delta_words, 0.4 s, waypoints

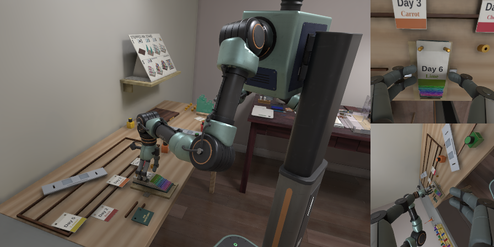R 187 364 1098, -80 50 -32, 50 86 9, 67, tips 0 -43 142, 12 41 143, -12 41 143. L -115 569 805, 1 100 0, 37 -1 93, 58, tips 0 39 137, 12 -36 137, -12 -37 136. Base. Camera 615, 2 39 92, 100 -5 0

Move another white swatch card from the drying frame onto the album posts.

R right 0 close 1t500500500i500500499m500500500 L up 4 away 1 tipleft 1 open 8t500503505i500495506m500495507 B500500500
